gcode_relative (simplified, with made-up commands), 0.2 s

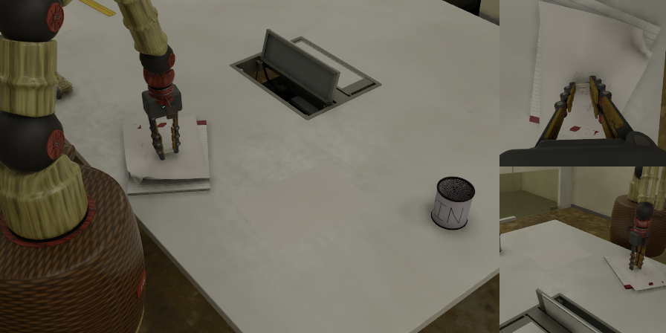R 140 490 32, 0 0 -100, -84 -54 0, 30. Camera 577 -914 1165, -12 76 -64, 99 14 -1

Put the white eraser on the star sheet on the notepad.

G91 G1 X-0.1 Y0.0 Z-0.3 A0.0 B0.0 C0.0 S49.6
